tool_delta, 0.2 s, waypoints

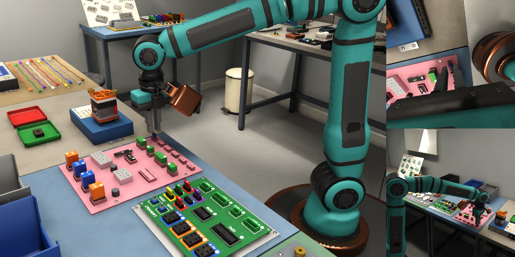R -116 470 943, 0 100 0, 82 0 58, 14. Camera 512, 0 45 89, 100 0 0

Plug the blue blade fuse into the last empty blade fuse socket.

R499500506500500500500
